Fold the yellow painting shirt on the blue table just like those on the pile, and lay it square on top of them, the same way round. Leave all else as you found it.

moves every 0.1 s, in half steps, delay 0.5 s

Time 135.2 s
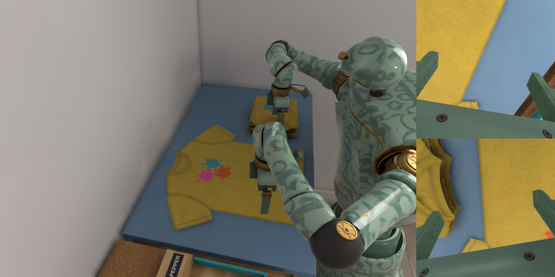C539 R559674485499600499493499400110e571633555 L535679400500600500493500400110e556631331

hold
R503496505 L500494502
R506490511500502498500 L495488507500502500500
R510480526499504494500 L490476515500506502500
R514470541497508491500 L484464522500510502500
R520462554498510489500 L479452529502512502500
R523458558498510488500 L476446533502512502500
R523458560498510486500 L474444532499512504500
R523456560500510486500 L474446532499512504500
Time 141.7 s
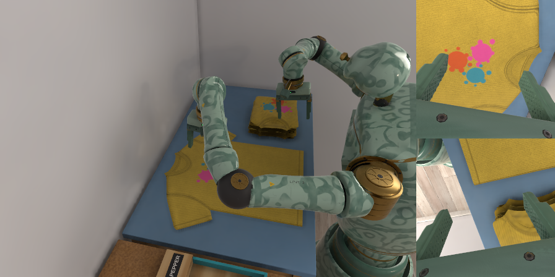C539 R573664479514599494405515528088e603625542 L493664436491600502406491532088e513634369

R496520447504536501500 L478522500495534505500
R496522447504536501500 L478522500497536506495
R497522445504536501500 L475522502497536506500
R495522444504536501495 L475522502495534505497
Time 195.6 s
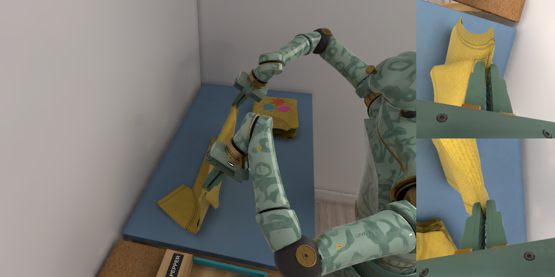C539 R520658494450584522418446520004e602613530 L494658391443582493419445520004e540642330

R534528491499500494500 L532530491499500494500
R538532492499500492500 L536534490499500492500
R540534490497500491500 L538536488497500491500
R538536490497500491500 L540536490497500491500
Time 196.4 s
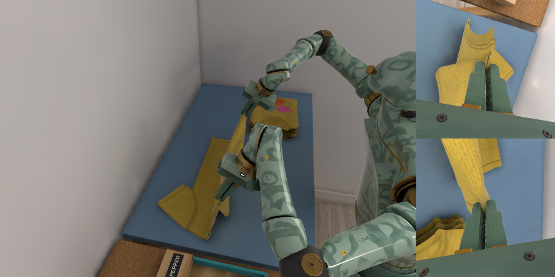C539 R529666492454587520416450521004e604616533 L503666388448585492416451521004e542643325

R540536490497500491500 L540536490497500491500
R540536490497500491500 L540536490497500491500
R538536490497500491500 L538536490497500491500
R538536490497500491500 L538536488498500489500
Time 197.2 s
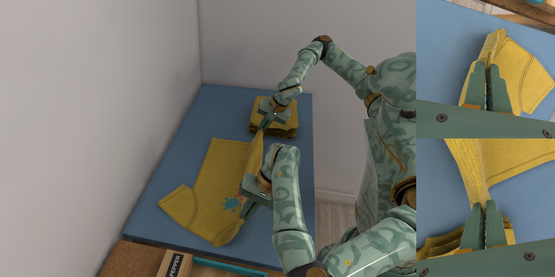C539 R547684488465592517410462523004e607622536 L520684384459590489410462522004e544648320

R534532493497500493500 L534532491497500493500
R528526492499500494500 L528528492499500494500e507520497
R523520494499500494500 L523522494499500494500e507520497
R517516495 L517516495
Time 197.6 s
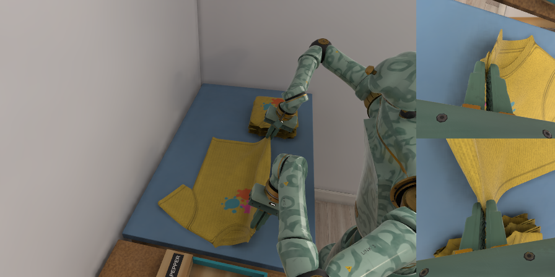C539 R555692486471594516408467523004e607626537 L529692382464593488408468523004e546651317

R513512496498500498500 L512510498498500498500
R509506497 L509506497
hold
R502500500
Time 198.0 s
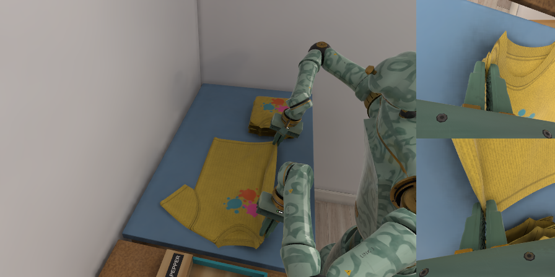C539 R561699484475596515407472524004e607629538 L535699380469594487407473523004e547654316

hold
hold
hold
hold
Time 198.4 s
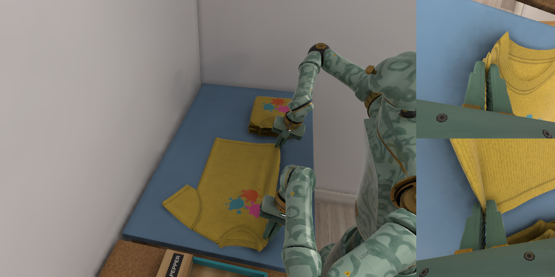C539 R563701483477596514406474524004e607631538 L537701379470594486406474524004e548656316

R509498497502500500514 L508500499500500500514
R517498495502500500530 L517500497500500500530
R519496495 L521498495
R521496495500500498516 L521496495500500500515
R519496495 L519496495
R517496495 L517498495
R511498498 L511498496
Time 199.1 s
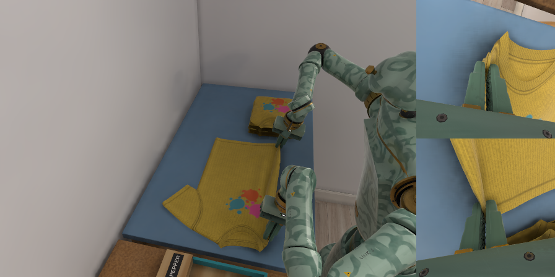C539 R564701483477596515406474524012e607631538 L538701379470594486406474524007e548656316

hold
hold
hold
hold
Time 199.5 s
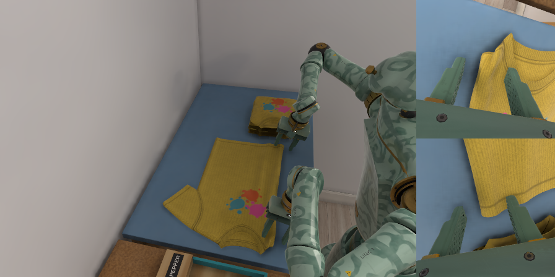C539 R568701482477596515406474524050e608631539 L542701378470594486406474524050e548655315

R500492498 L502492502500500498500
R500482498498500500500 L502482502
R498470500498500498500 L498470502501500496500
R494460501499500496500 L493458503499500494500
R483454503497500493500 L485454504497500493500
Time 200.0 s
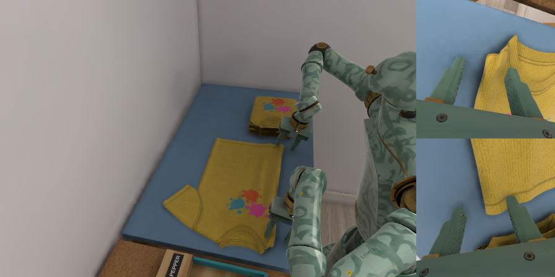C539 R570701482477596515406474524050e608631539 L543701378470594486406474524050e548654315

R474454508498500489500 L475454506497500491500
R462458512498500489500 L460458510498498489500
R447462512498500489500 L447462514498498489500
R435470516498500489500 L436468518498500489500
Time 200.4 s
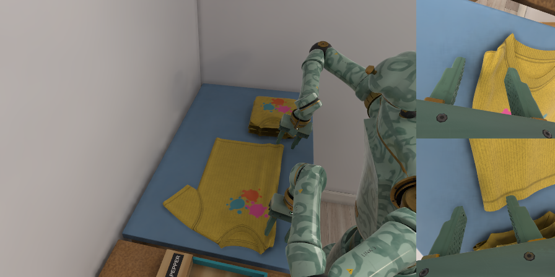C539 R569697482478597515406475524050e609629539 L543697378472595486406476524050e547651315

R428476519498500489500 L428474519498502489500
R428484519497500491500 L428484519497500491500
R430494517497500491500 L430492517497500493500
R434500518499500492500 L432498517497500493500
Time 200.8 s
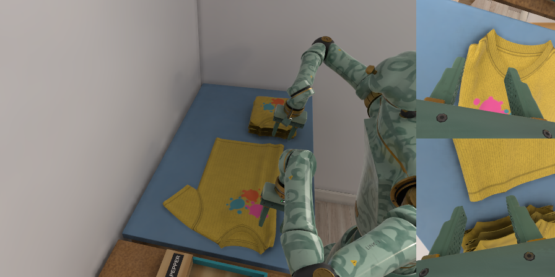C539 R564687483484598513405482524050e609624538 L537687380479596484404483523050e546643317

R434502518499500494500 L432504517499500494500e488496539
R435506516499500496500 L435508516499500496500
R437510516499500496500 L437508516498500498500
R445514513499500496500 L445512515498500498500
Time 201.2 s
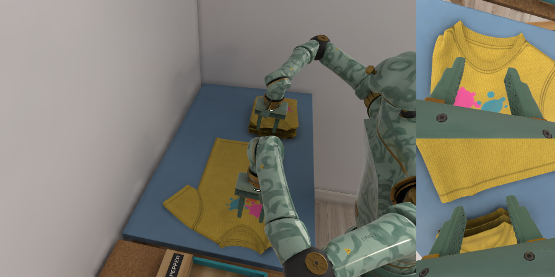C539 R548682487493599510403490524050e602621533 L522682384487598482403491524050e543640323

R456514511 L453512513500500498500
R472510508500500500500 L470510507500500500500
R485506504 L483508503
R493502503
